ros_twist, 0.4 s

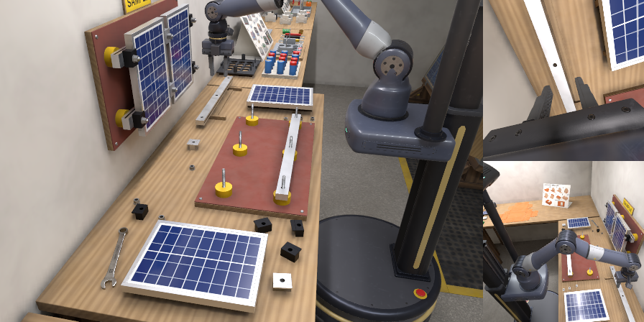R 659 -108 132, 0 0 -100, -100 0 0, 42. Base. Camera 288 1271 604, 17 -84 -52, -98 -20 1

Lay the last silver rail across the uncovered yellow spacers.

twist: {linear: {x: 0.034, y: -0.043, z: -0.128}, angular: {x: 0.01, y: 0.00, z: 0.00}}
gripper: {position: 0.042}
cmd_vel: {linear: {x: 0.000, y: 0.000}, angular: {z: 0.000}}
